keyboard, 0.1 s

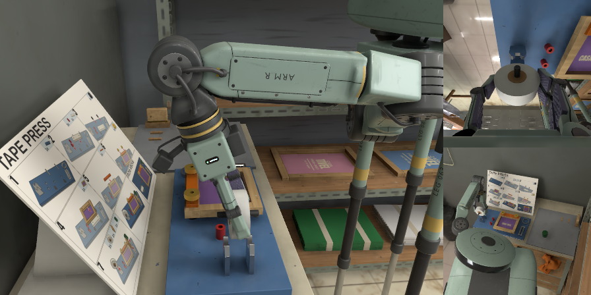R 25 325 465, 34 94 2, -9 1 100, 74. Base. Camera 1311, 0 42 91, 100 0 0

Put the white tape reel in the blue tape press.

> f3 x12
